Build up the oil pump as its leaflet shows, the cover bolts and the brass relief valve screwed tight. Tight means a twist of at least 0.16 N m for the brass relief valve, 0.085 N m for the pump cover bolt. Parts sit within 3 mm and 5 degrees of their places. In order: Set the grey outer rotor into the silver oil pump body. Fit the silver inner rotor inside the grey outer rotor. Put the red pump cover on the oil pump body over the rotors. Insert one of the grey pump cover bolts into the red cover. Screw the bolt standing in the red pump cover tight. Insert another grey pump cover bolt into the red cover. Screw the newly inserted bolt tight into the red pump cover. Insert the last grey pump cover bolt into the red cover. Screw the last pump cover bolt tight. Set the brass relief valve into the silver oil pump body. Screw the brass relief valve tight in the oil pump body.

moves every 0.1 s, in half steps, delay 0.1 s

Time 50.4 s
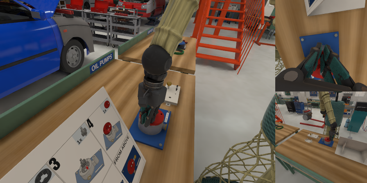C533 R516593354501600499443501582008e567435394

R497504512502612501500
R499504510502606501500
R500504508502570501500
hold
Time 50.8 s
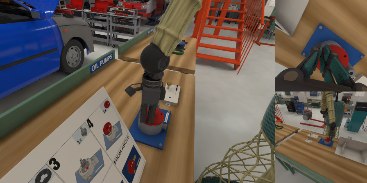C533 R515593356501600499518501598008e570432381

R498504499502504501500
hold
R498504499502494501510
R499504496502454501508e490506528
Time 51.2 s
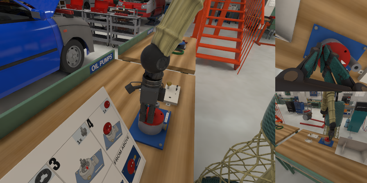C533 R515593356501600500523500597008e570432380

R499504489499408502500
R501500490498386501500
R505498489500382500500
R510498488500382500500
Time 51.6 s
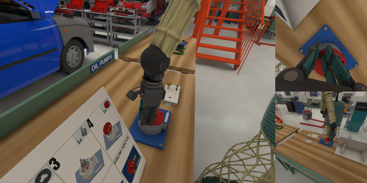C533 R515594354500600500457500590016e566435394

R510500488500382500500
R510500495499382502500
R511500497499382502500e483534585
R513500500500384500500
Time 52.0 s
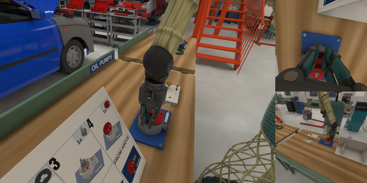C533 R518594353500600500403500523016e563441411

R514500502500384500500
R512500503498382499500
R511500505500382500500
R508500509500386500500e490548570
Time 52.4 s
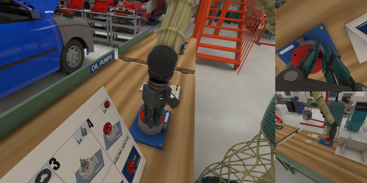C533 R520594353500600500421500439016e560450427

R508500509500392500490e493546567
R506500508500424500500
R503500503500468500500
R501500498501524498500
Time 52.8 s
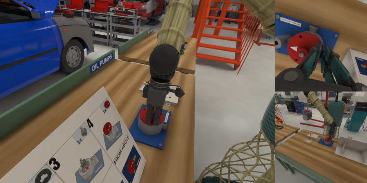C533 R521594354499600500476500403008e559457437

R498500493501576498500e503474461
R494500492500604500497
R492502491500612500497
R490502493502616501497e507456427
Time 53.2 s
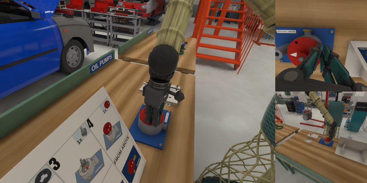C533 R520594353500600499428499430008e560450427

R488502497502620499500e510456424
R488502499500622500500e514456419
R487502500502622501500
R488502505502620501500
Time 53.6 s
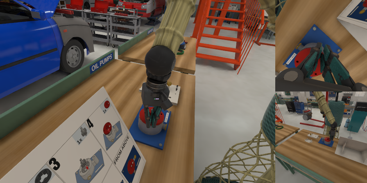C533 R518594352500600499401500512008e562441411

R489502507502620501500
R491502510502622501500
R493502510502622501500
R497502512502620501500e520480418
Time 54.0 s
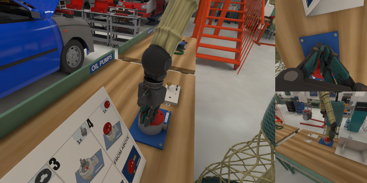C533 R516594354501600499447501585008e567434393

R499502512502620501500
R499502510502598499500
R500502506502552501500
hold
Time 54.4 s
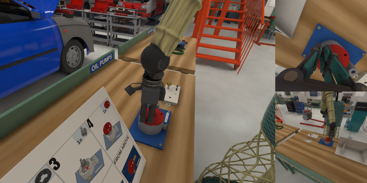C533 R515594356501600499521501598008e570432382

R500502500502502501500
hold
hold
R500502494502450501508
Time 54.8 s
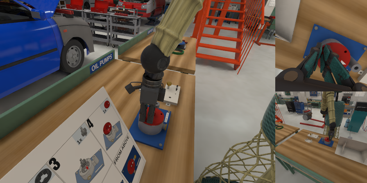C533 R515594356500600500523500597008e570432381

R501502490500400500500
R503502488500384500500
R503502488499382502500e479522577
R506498487499382502500e479524584
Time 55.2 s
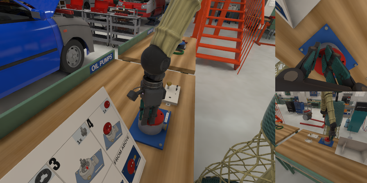C533 R516594354500600500455500589016e566435395

R509498490500382500500e480528582
R510500495500382500500
R511502497498384499500
R513500500498384499500
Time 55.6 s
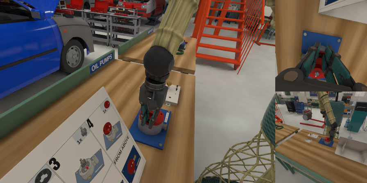C533 R518594352500600500402500521016e562442413

R514500502500382500500
R513500504500384500500e488544576
R511500505500388500500e490546574
R508500509500390500500e492546569
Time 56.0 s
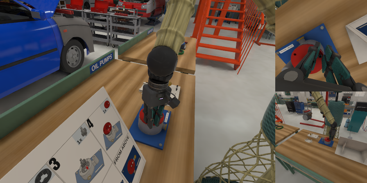C533 R520594353500600500422500438016e559451429

R505500510500394500490
R504500507500424500500
R503500503500466500500
R501500498500524500500
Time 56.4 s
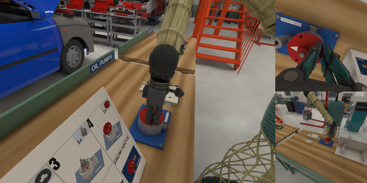C533 R521594355500600500475500403009e559457437

R498500493500576500500e502474465
R497500491501604498497
R492500491501614498497
R492502493500618500497
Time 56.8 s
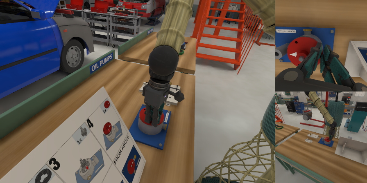C533 R520594353500600500428500431008e559450427

R489502495502618501497e510456424
R488502497502620501500
R487502500500620500500
R489502503500620500500
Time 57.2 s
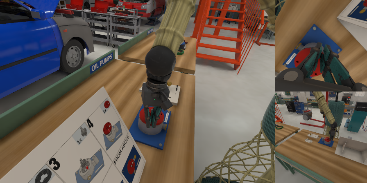C533 R518594352500600500401500512008e562441411

R488502505502620501500
R489502507502620499500e519472414
R493502510502620501500e518476420
R495502511502618501500
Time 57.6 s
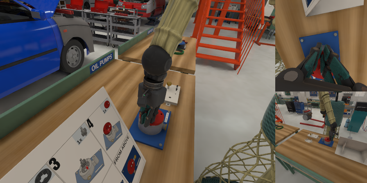C533 R516594354501600499448501585008e566435395

R497502512502620501500
R499502510502596501500
R498502506502548501500
R499502502502514501500
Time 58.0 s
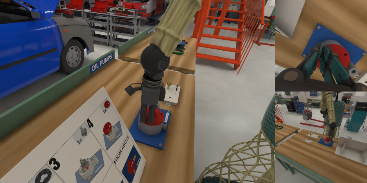C533 R515594356500600499521501598008e569432383

hold
hold
R498502493502448501508
R499502489502398501500
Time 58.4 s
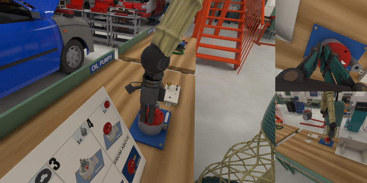C533 R515594356500600500520500598008e569432384

R501502490500382500500
R505500489498380501500e479522584
R507498490499380502500e481526586
R509500490500382500500
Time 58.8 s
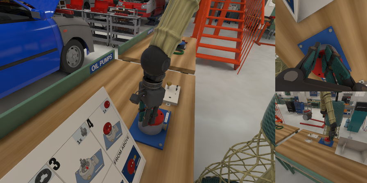C533 R516594353500600500436500577016e564437401

R511500493500384500500
R511500497500384500500
R513500500500382500500
R514500502498382499500e486546583
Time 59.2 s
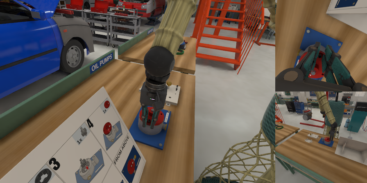C533 R518594352500600501400500499016e561445417

R513502506498386499500e488548582
R510500507500388500500e491546572
R508500507500390500500
R506500508500394500490
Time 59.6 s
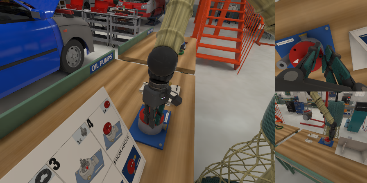C533 R521594354500600500436500423016e559454433

R502500507500424500500
R501500504500466500500
R501500498500522500500e499496496
R498502493500576500500
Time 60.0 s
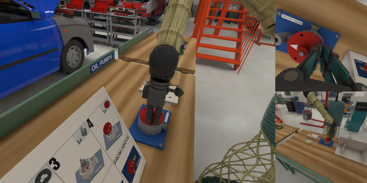C533 R521594354500600500474500403008e558457437

R497502491500604500497
R494502492501614498497e506458437
R492502493501616498497e507460433
R489502495500620500500e511456426
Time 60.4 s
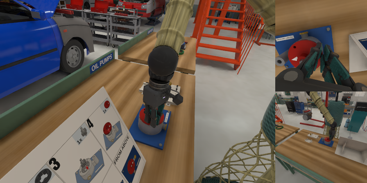C533 R520594353500600500415500448008e560449425

R488502497502620501500e514456419
R487502500502620501500e515458415
R489502503502620501500
R488502505502620501500
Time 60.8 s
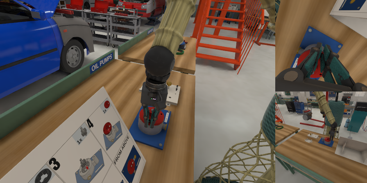C533 R517594353500600500406500534008e563440408

R489502507502620501500
R493502510502620501500
R495502511502620501500
R497502512502620501500e519482420
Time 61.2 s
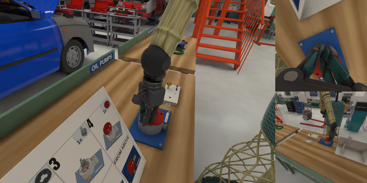C533 R515594355501600499468501595008e567434391

R499502510502596501500e515488436
R498502506502548501500e509494461
hold
hold
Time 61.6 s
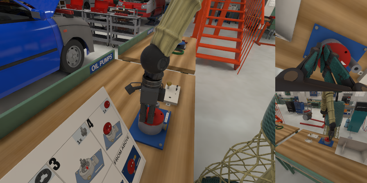C533 R515594356501600499523501597008e569433384

R498502499501500502500
hold
hold
R497502495500448500508
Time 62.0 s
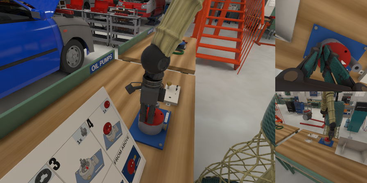C533 R515594356500600500524500597008e570432383

R499502489500398500500e479516563
R501502488499382502500e477520577
R505502489499380502500
R507500490500380500500
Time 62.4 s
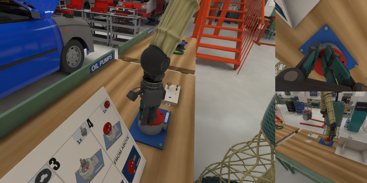C533 R516594354500600500456500590016e565436397

R509500490500382500500
R510500495500382500500
R511498497499384502500e483538585
R513500500498384499500e485544587
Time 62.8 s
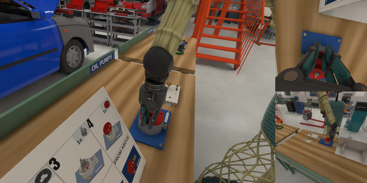C533 R518594352500600501402500521016e561443414

R512500501498382499500e487546580
R512500503500384500500e489544574
R510500507500388500500e490544568
R508500509500390500500e494544563
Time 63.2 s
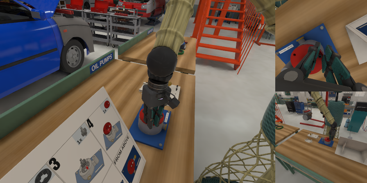C533 R520594353500600500422500438016e559453430

R507502511500394500490e496542557
R504502507500424500500
R502500501498466499500
R501498498500522500500
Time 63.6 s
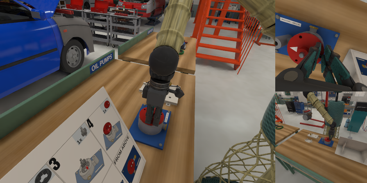C533 R521594354500600500475500403009e558459439

R498498493500576500500e503470463
R497498491500604500500
R492500491501614498500
R492500493502616499500e508456429
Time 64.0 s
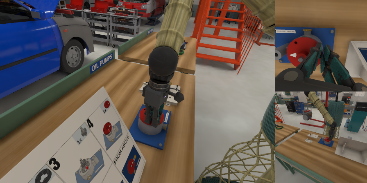C533 R520594353500600499428499431009e559452429

R489500495502618501500e511456426
R488500499502620501500e513454420
R487500500502620501500e516454417
R489500503502620501500e517456413
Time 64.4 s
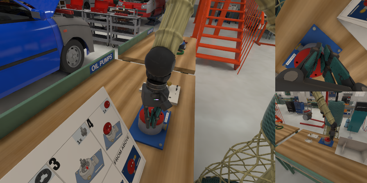C533 R518594352501600499401501512009e561443414

R490500505502618501500e520460412
R491498508502618501500e522464413
R493500510502618501500e522470413
R495500511502618499500e521474414
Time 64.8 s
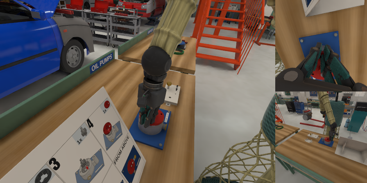C533 R516594354500600499448501585009e565436397

R499500512504620499500e521478414
R499498510504596501500e519484430
R501498504502548501500e510490459
R499498502
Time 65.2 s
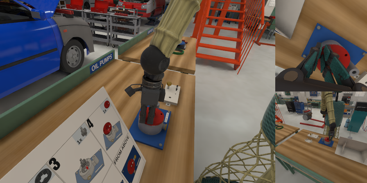C533 R515594356500600499522501598009e568433385

hold
hold
R500498494502450501507
R499498489502400501500
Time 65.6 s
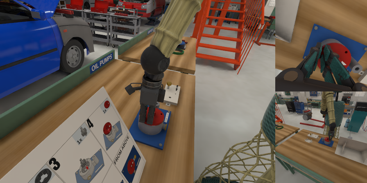C533 R515594356500600500519500598010e568433386

R503500488500382500500e481520578
R505500489498382499500
R507500490500382500500
R509498490499382502500
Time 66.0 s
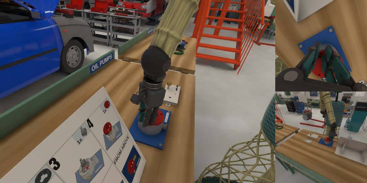C533 R516594354500600500436500577016e564438402

R512500493500382500500
R511500497500384500500e481542584
R513502500498384499500
R512500501498382499500
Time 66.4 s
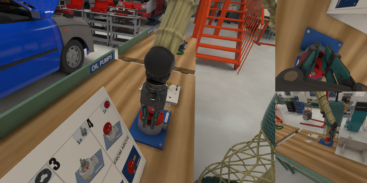C533 R518594352500600500400500499016e560447420

R513498504500384500500
R511500505500388500500e491544566
R508500509500390500500e493546565
R505500512500392500490e495542559
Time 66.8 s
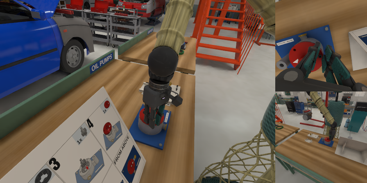C533 R521594353500600500436500423016e558456434

R506500508500424500500
R504500501500468500500
R502502499500524500500
R500502494500574500500e502476465
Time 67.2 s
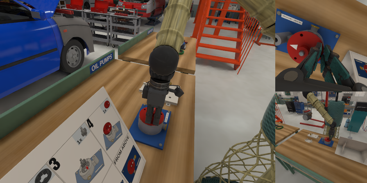C533 R521594354499600500474500403009e558458438

R497502491501604498500
R495502490501614498500
R492502491500618500500e507456433
R491502495500618500500
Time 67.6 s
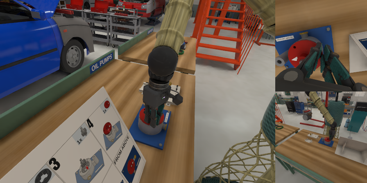C533 R520594353500600500415500448008e559450426

R488502497500620500500
R487502500501622498500
R489502503500622500500
R490502505502620501497e519462416
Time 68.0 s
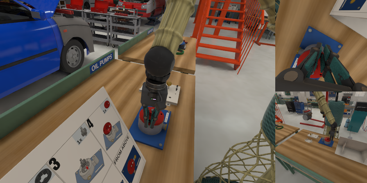C533 R517594353501600499406501534008e562441410

R491502508502620501497e519468416
R493502510502620501497e519470414
R495502511502620501497e520474412
R499502512502620501500e521478414
